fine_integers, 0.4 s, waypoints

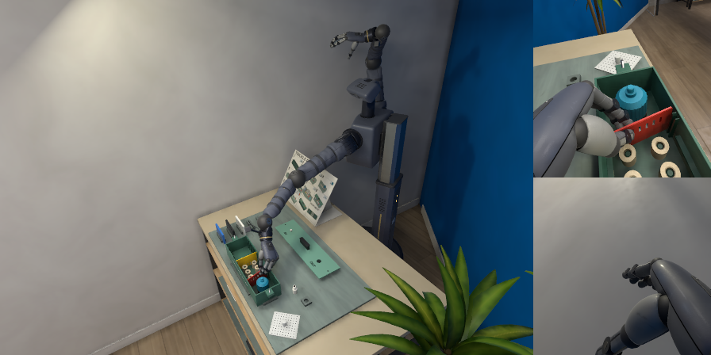R 222 9 826, 68 7 -73, 59 54 60, 96, tips 15 -12 123, 21 106 124, 4 106 125, -13 107 122, -28 104 102. L 105 957 78, 12 48 -87, 95 -31 -4, 0, tips 16 -39 124, 22 -53 126, 9 -51 124, -10 -43 56, -22 -42 51. Base. Camera -627 1666 1219, 56 -63 -53, -78 -62 -10
22203,859,82552,11496,21770,5439,9600,1494,-1205,12306,2111,10564,12424,395,10632,12532,-1254,10668,12163,-2814,10436,10223,10452,95741,7776,-22310,-16078,-5603,0,1642,-3891,12406,2243,-5279,12556,853,-5134,12402,-977,-4307,5597,-2186,-4167,5085,0,0,0

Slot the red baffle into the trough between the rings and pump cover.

22190,886,82553,11495,21768,5439,9600,1492,-1200,12307,2113,10562,12425,393,10631,12533,-1256,10666,12164,-2815,10434,10224,10450,95749,7780,-22327,-16082,-5599,359,1640,-3528,12395,2284,-5585,12549,875,-5446,12406,-987,-4295,5587,-2143,-4142,5113,-2,0,2
